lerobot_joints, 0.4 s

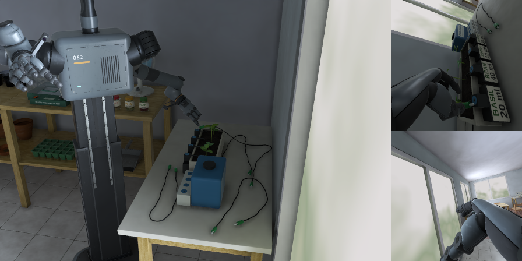R joints -52 100 77 138 -136 46 -56, 504 -207 672, 72 51 -47, 69 -58 44, 96, tips 17 -13 122, 29 106 123, 6 107 125, -18 107 121. L joints -64 0 59 76 130 -66 -148, -164 554 141, 23 58 -79, -97 10 -21, 11, tips 17 -27 123, 25 -66 125, 6 -44 75, -13 -40 67. Torso joints 883. Base. Camera 1576 -243 997, -82 37 -43, 41 91 1
{"right_j1.pos": -52.4, "right_j2.pos": 100.0, "right_j3.pos": 76.9, "right_j4.pos": 138.5, "right_j5.pos": -136.0, "right_j6.pos": 45.9, "right_j7.pos": -55.7, "right_grip.pos": 100, "right_thumb_x.pos": 16.8, "right_thumb_y.pos": -12.7, "right_thumb_z.pos": 121.9, "right_index_x.pos": 29.1, "right_index_y.pos": 106.0, "right_index_z.pos": 123.5, "right_middle_x.pos": 5.6, "right_middle_y.pos": 107.0, "right_middle_z.pos": 124.6, "right_ring_x.pos": -18.0, "right_ring_y.pos": 106.8, "right_ring_z.pos": 121.1, "left_j1.pos": -63.8, "left_j2.pos": 0.4, "left_j3.pos": 58.8, "left_j4.pos": 75.7, "left_j5.pos": 130.4, "left_j6.pos": -65.9, "left_j7.pos": -147.9, "left_grip.pos": 11, "left_thumb_x.pos": 16.7, "left_thumb_y.pos": -27.1, "left_thumb_z.pos": 123.5, "left_index_x.pos": 25.2, "left_index_y.pos": -65.6, "left_index_z.pos": 125.0, "left_middle_x.pos": 5.6, "left_middle_y.pos": -43.6, "left_middle_z.pos": 74.7, "left_ring_x.pos": -13.1, "left_ring_y.pos": -40.2, "left_ring_z.pos": 66.5, "t1.pos": 883.1, "forward.pos": 0.0, "left.pos": 0.0, "turn_left.pos": 0.0}

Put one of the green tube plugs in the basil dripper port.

{"right_j1.pos": -52.4, "right_j2.pos": 100.0, "right_j3.pos": 77.0, "right_j4.pos": 138.3, "right_j5.pos": -135.7, "right_j6.pos": 46.0, "right_j7.pos": -56.0, "right_grip.pos": 100, "right_thumb_x.pos": 16.8, "right_thumb_y.pos": -12.7, "right_thumb_z.pos": 121.9, "right_index_x.pos": 29.1, "right_index_y.pos": 105.9, "right_index_z.pos": 123.5, "right_middle_x.pos": 5.6, "right_middle_y.pos": 107.0, "right_middle_z.pos": 124.6, "right_ring_x.pos": -18.0, "right_ring_y.pos": 106.8, "right_ring_z.pos": 121.1, "left_j1.pos": -66.4, "left_j2.pos": 10.2, "left_j3.pos": 54.3, "left_j4.pos": 77.1, "left_j5.pos": 120.7, "left_j6.pos": -67.4, "left_j7.pos": -128.6, "left_grip.pos": 12, "left_thumb_x.pos": 16.7, "left_thumb_y.pos": -26.5, "left_thumb_z.pos": 123.4, "left_index_x.pos": 25.1, "left_index_y.pos": -65.9, "left_index_z.pos": 125.0, "left_middle_x.pos": 5.6, "left_middle_y.pos": -43.7, "left_middle_z.pos": 74.5, "left_ring_x.pos": -13.5, "left_ring_y.pos": -40.4, "left_ring_z.pos": 67.2, "t1.pos": 881.6, "forward.pos": 0.0, "left.pos": 0.0, "turn_left.pos": 0.0}
